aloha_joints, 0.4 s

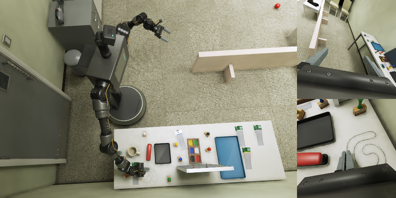R joints 37 61 -93 42 7 29 -98, 496 -671 28, 63 18 -75, 28 -96 0, 2. L joints -24 33 55 135 -66 -18 -92, 397 485 329, 90 -11 -41, 0 -97 26, 110. Torso joints 873. Base. Camera 510 -574 1754, -9 29 -95, 97 25 -2
[-0.425, 0.584, 0.967, 2.361, -1.157, -0.311, -1.611, 1.00, 0.646, 1.069, -1.628, 0.734, 0.124, 0.510, -1.716, 0.02, 0.873, 0.000, 0.000, 0.000]

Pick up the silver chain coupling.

[-0.425, 0.584, 0.968, 2.361, -1.157, -0.310, -1.612, 1.00, 0.831, 1.316, -1.668, 1.146, -0.030, 0.326, -1.784, 0.00, 0.873, 0.000, 0.000, 0.000]
